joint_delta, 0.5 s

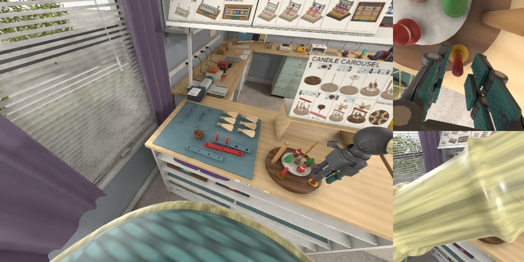R joints 145 57 20 125 -78 -58 40, 579 -365 108, 1 1 -100, 13 -99 0, 30. Torso joints 671. Camera 126 29 661, 64 26 -72, 38 -93 0

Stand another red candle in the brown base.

R552468538514576458567500
